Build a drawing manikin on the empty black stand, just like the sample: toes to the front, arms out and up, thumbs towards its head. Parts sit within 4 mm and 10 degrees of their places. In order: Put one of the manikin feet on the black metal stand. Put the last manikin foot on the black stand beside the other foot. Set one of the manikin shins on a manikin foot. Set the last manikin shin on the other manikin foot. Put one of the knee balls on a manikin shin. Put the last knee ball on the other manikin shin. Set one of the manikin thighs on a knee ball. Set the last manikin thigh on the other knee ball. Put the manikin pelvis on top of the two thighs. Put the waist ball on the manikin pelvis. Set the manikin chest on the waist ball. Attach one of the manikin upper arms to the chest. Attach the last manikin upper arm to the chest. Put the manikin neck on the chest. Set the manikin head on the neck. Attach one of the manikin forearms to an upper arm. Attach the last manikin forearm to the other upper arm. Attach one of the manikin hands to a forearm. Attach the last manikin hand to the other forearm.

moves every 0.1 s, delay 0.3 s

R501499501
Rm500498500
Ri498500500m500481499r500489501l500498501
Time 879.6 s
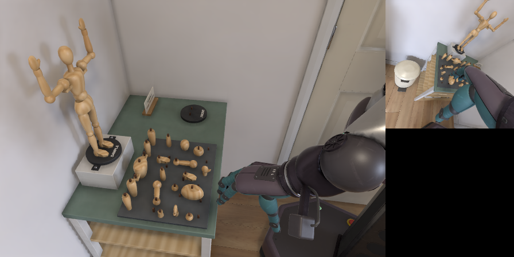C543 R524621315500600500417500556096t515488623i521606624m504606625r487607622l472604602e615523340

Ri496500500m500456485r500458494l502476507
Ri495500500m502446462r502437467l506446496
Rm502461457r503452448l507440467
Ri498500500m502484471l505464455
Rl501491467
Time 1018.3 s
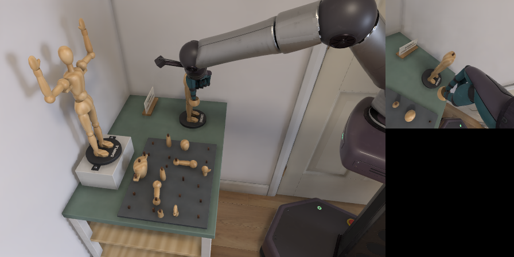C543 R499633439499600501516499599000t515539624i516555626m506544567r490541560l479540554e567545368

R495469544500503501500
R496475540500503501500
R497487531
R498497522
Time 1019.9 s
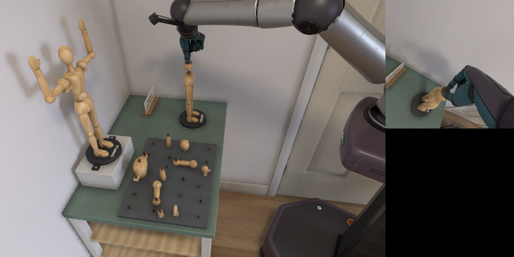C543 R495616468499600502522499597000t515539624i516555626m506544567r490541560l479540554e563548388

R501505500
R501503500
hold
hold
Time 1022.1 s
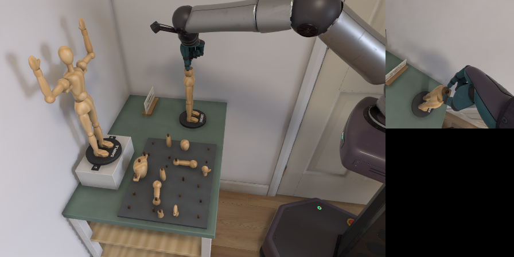C543 R495622468499600502519499598010t515530624i515566625m506544571r490541563l479538558e562549387

hold
R501495500l500500501
R501491500
R502486501
R501483499
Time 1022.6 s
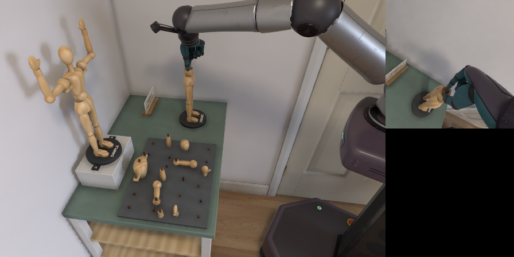C543 R495622468499600502519499598008t515531625i515563625m507544574r490540566l479539559e562549387

R496484491500497500500
R490488480500492500500
R484496470500486500500
R481503464500481500500
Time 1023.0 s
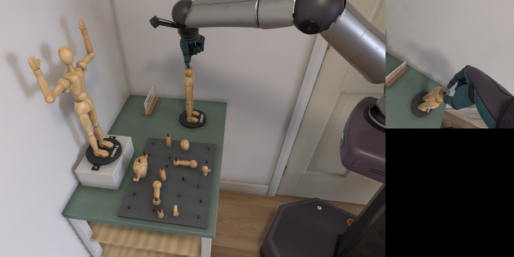C543 R495617468499600502519499598008t515531625i515563625m507544574r490540566l479539560e563547388

R480509462500479500500
R480512462500478500500
R480513462499478500500
R480514462499478500500
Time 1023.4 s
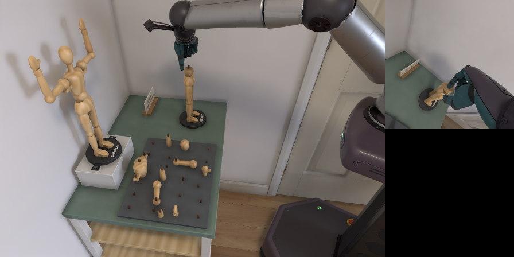C543 R488616457499600501501499600008t515531625i515563625m507544574r490540566l479539560e565545383

R480515462500478500500
R480516463500478500500
R480517464500478500500
R480518464499478500500
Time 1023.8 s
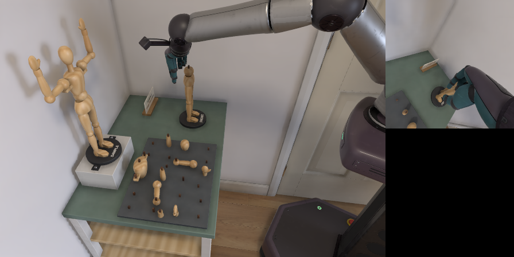C543 R481621443499600501473499596008t515531625i515563625m507544574r490540566l479539560e567543378

R481518464500478501500
R481518464500478501500
R481519464500478501500
R481520465499478500500
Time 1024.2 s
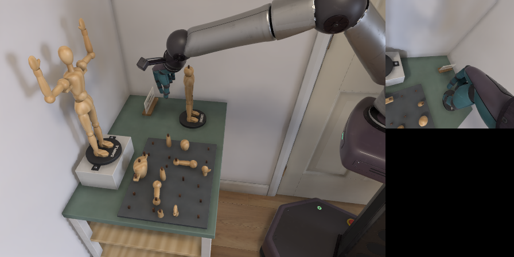C543 R473628430500600500448500585008t515531625i515563625m507544574r490540566l479539560e567543376

R482521466499478500500
R482521466500477500500
R482522466500477500500
R482523467500478500500
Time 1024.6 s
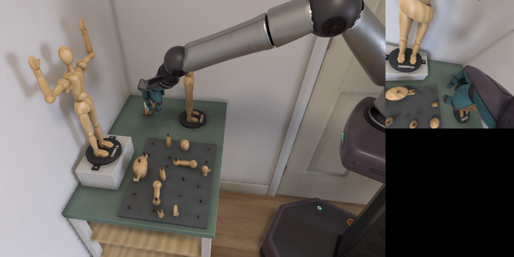C543 R465635416500600500426500567008t515531625i515563625m507544574r490540566l479539560e565545377

R483526468499478500500
R484527470499478501500
R486527473499480501500
R488527478500482501500
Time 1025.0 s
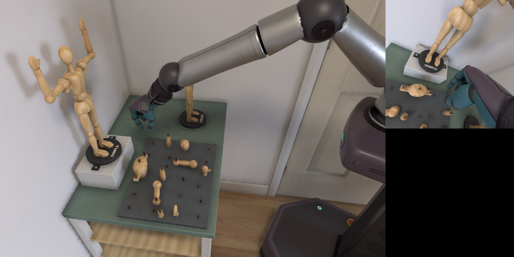C543 R458644404500600500410500544008t515531625i515563625m507544574r490540566l479539560e562549381

R492524485500487501500
R496520491
R499512496
R501505499500499500500
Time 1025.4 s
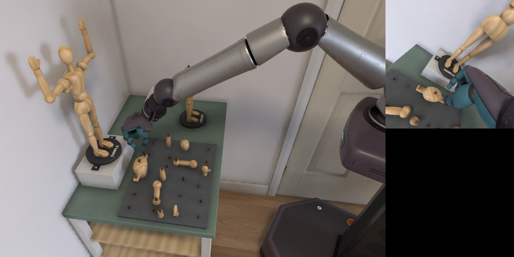C543 R453655394500600500402500520008t515531625i515563625m507544574r490540566l479539560e558557387

hold
hold
hold
R501505499
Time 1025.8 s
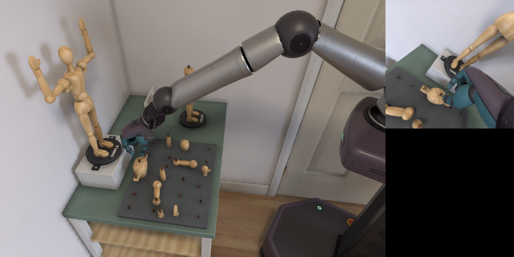C543 R452659393500600500401500516008t515531625i515563625m507544574r490540566l479539560e556561388

R501512499
R501517500
R501516501
R501513501
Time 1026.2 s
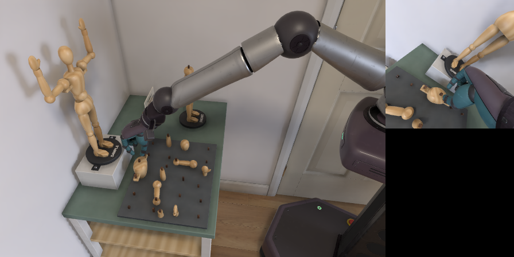C543 R452660393500600500401500516008t515531625i515563625m507544574r490540566l479539560e556562388

R502510500
hold
hold
hold
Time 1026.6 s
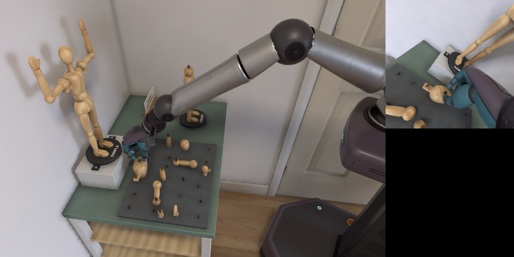C543 R452666393500600500401500516008t515531625i515563625m507544574r490540566l479539560e554566388

Rt500506499i500496500
hold
Rt500505500i500496500
Rt500503500i500495500
Rt500503500
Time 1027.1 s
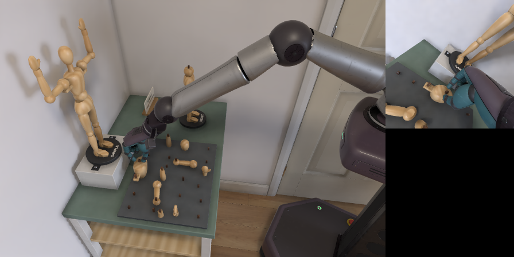C543 R452667393500600500401500516006t515532625i515562625m507544574r490540566l479539560e554566388

Rt500504500i500495500
Rt500501500i500498500
Rt501505498i501495498l500500499
Rt501509496i501491496m500500497r500500497l501500497
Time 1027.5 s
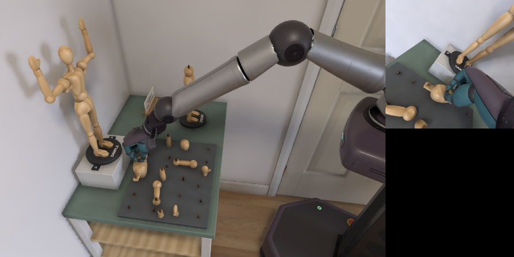C543 R452667393500600500401500516000t515537624i516557626m507544574r490540566l479539560e554566388

Rt501509497i501492497
Rm500500497r500500497l501500497
Rm500500497r500500497l500500497
R501497500i502491497m500500497r500500497
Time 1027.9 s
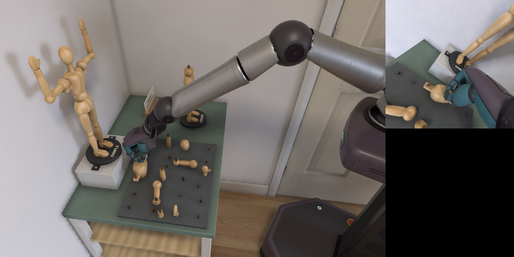C543 R452667393500600500401500516000t515538624i516555625m507544573r490540565l479539559e554566388

R501495500m500500497r500500497l500500498
R501491500m500500497r500500497l500501498
R501484500
R501479501i501492497m500500497r499501498l500501498
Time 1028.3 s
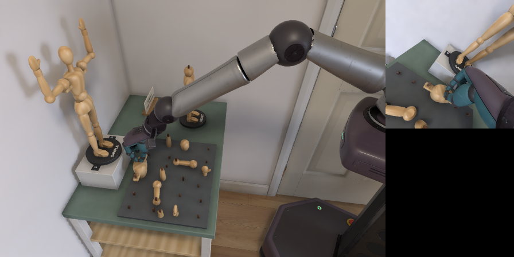C543 R452667393500600500401500516000t515538624i516555625m507544569r491540561l479539555e554566388

R501475501
R502476501
R501482500m500501498r500502499l500501499
hold
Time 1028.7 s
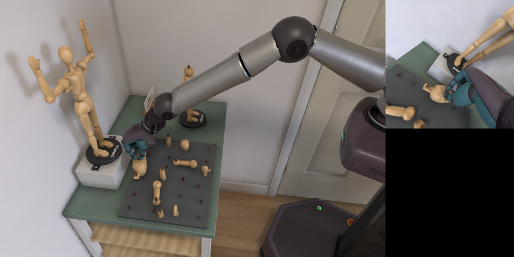C543 R452663393500600500401500516000t515538624i517555625m507544565r490540558l479540552e555563388

hold
hold
R502499500
R502497500
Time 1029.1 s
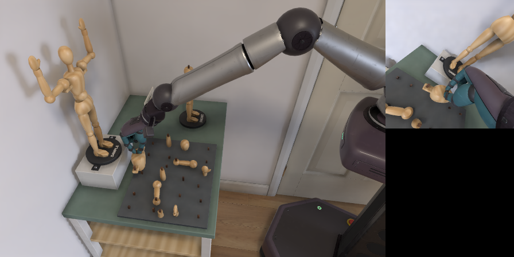C543 R452657393500600500401500516000t515538624i517555625m507545563r490542556l478541551e557560388

R503489503
R505479507
R510468516499501501500
R515460524
R521457533
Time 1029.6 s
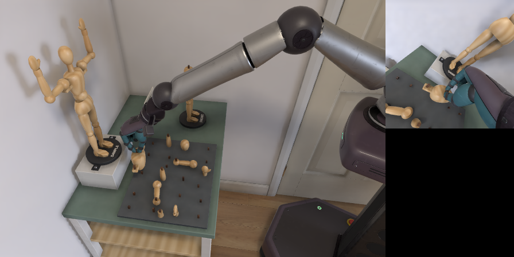C543 R452655393500600500401500516000t515538624i517555625m507545562r490542556l478541551e557559388

R524456538500501500500
R525458541
R525459542500501500500
R526461543500501500500t502509497r500501499
